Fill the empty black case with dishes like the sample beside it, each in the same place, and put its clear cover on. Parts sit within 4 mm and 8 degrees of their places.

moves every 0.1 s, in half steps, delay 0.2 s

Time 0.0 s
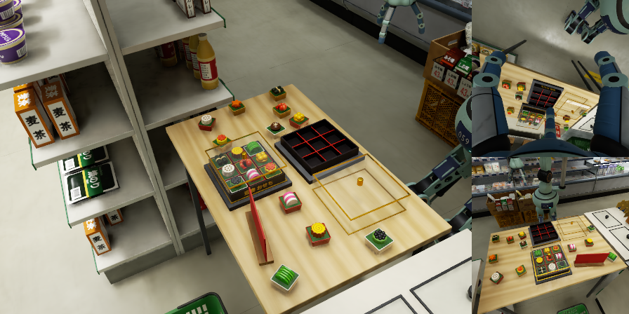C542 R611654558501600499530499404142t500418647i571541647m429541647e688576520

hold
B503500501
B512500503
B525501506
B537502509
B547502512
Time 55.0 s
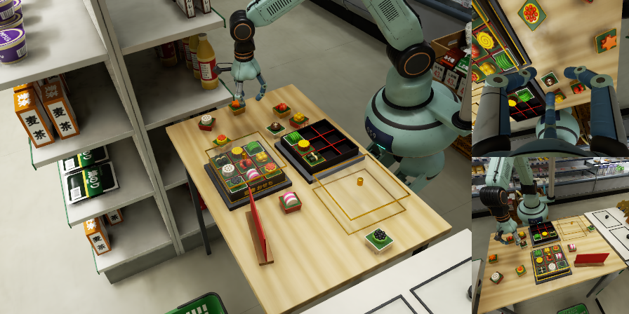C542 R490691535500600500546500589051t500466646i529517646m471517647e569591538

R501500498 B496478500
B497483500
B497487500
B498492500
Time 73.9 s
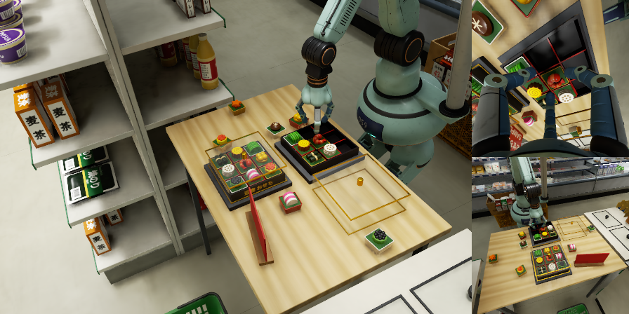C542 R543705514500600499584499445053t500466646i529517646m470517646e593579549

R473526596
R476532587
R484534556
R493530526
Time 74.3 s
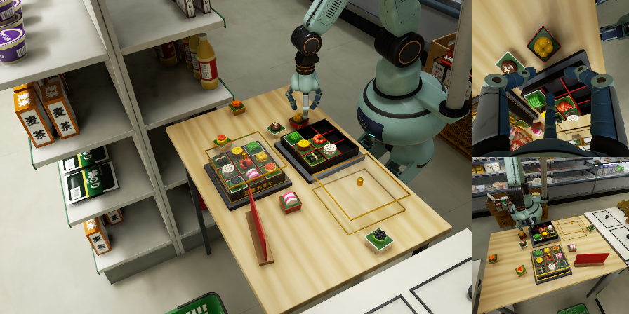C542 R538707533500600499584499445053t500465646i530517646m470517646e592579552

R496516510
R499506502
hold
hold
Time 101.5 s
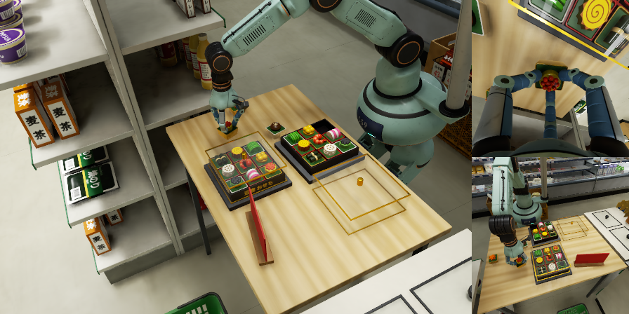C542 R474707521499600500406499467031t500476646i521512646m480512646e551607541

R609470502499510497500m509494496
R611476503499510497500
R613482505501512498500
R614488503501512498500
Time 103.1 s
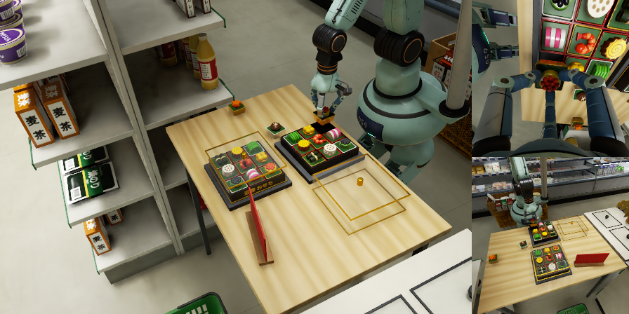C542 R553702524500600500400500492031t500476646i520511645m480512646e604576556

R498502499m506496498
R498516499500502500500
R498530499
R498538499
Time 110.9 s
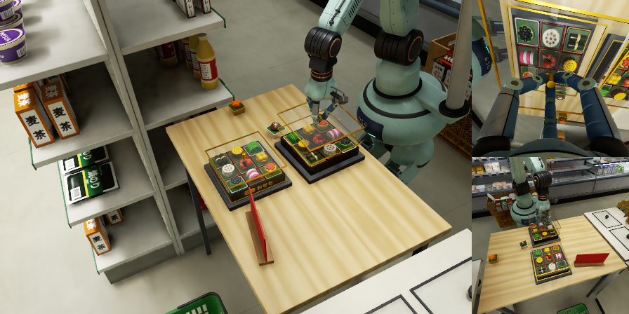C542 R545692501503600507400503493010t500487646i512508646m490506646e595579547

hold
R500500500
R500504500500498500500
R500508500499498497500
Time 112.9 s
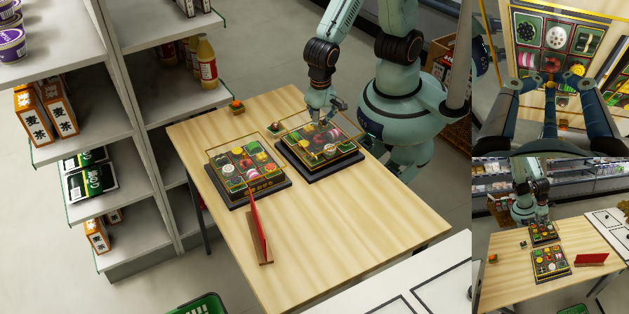C542 R546700504505600507401506491010t500487646i513507646m490505646e592580545

R502508501494500501500
R501508503494500501500
R499508502494500501500
R500510500496500502500
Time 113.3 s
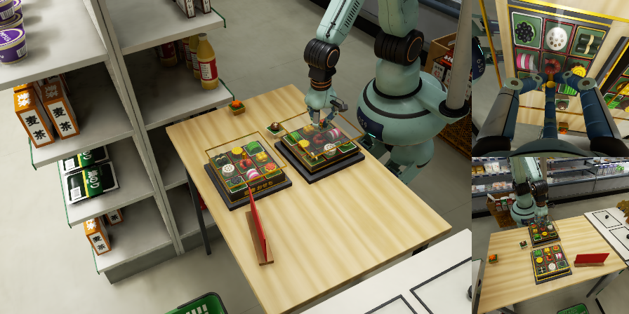C542 R547702504504600504401504490010t500487646i513507646m490505646e592580545

R502510501497500501500
R502508501497500501500
R499508502
R499508502
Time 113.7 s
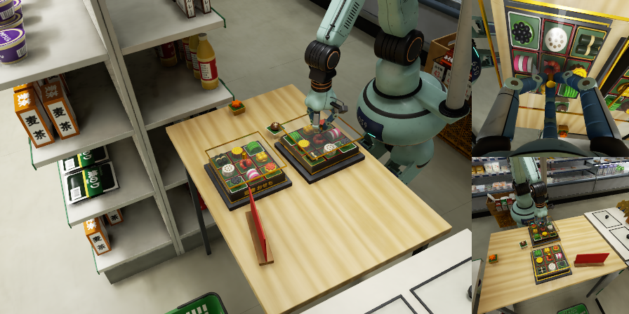C542 R547705505503600501401503490010t500486647i513507646m490505646e592580545

R500510500
R501510498
R500508500
R502506501
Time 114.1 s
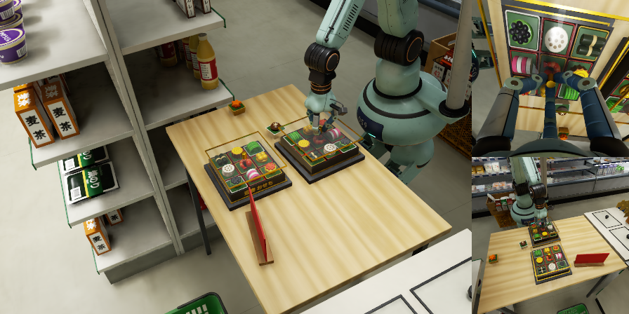C542 R546707505502600500400502490010t500487646i513507646m490505646e591581545

R500498500
hold
hold
hold
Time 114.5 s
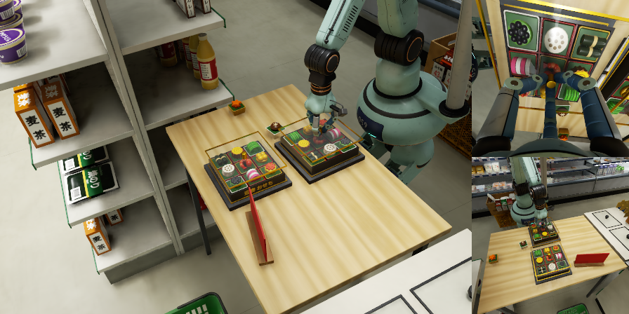C542 R546707505502600500400502490010t500487646i513507646m490505646e590581544

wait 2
R502500501t500508496i492493495m506496496
R502498501t500501500i499499500m501500500
R502494501t500498500i502501500m498501500
R500488500t500496500i503501500m497502500
R500480500t500490500i508504500m491505500
R500470500t500479500i519511500m480511501
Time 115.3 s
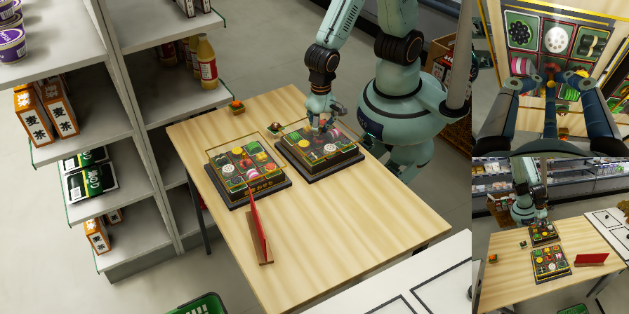C542 R546707505502600500400502490013t500485647i514509647m489507646e591581544

R503448502t500480500i516509500m481511501
R507426504t500487500
R514412511499500502500
R522408518
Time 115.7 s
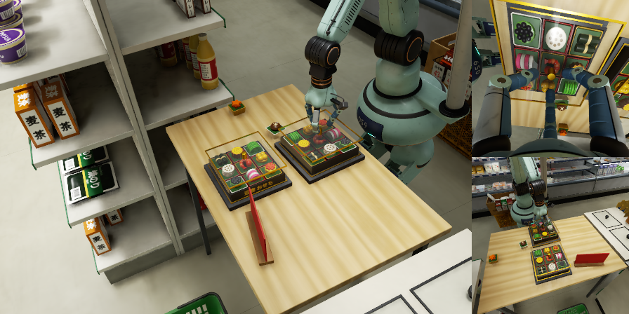C542 R546702505502600500401502490041t500470647i526515647m477513647e595579548

R527412521502500501500
R527426521502500501500m499500500
R523448517502500501500
R514468511
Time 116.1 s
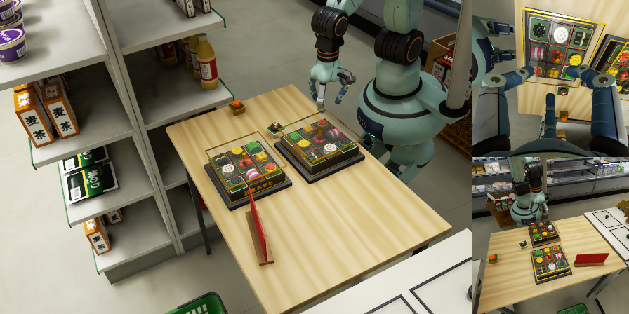C542 R551681508501600499400501490059t500462647i533519646m468519647e608575559

R507486504500500500500
hold
R500500500
hold
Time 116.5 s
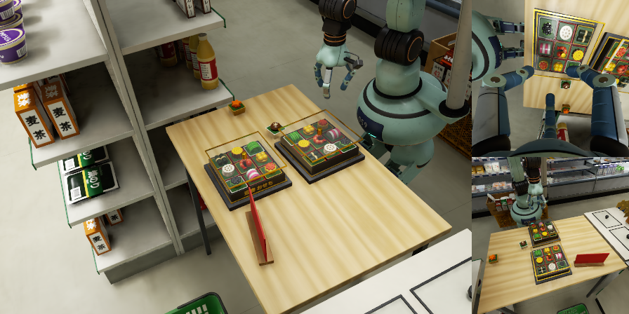C542 R554672511500600500400500490059t500462647i533519646m467519647e614575564

hold
hold
hold
hold
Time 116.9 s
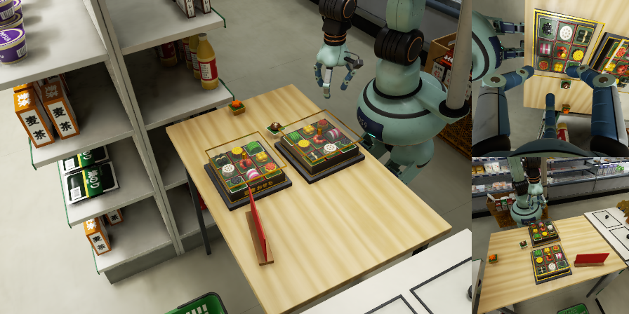C542 R554672511500600500400500490059t500462647i533519646m467519647e614575564

hold
hold
hold
hold
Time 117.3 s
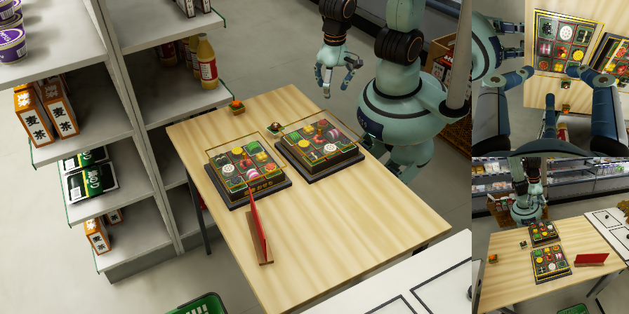C542 R554672511500600500400500490059t500462647i533519646m467519647e614575564

done
